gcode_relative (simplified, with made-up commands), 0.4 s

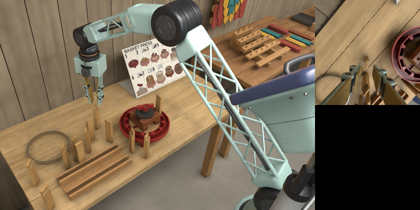R 918 161 199, -1 -1 -100, -84 -54 2, 32. Base. Camera -66 687 1096, 55 -53 -64, -66 -75 6

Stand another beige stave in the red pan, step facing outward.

G91 G1 X1.3 Y2.7 Z-3.2 A0.2 B0.0 C-0.3 S32.0
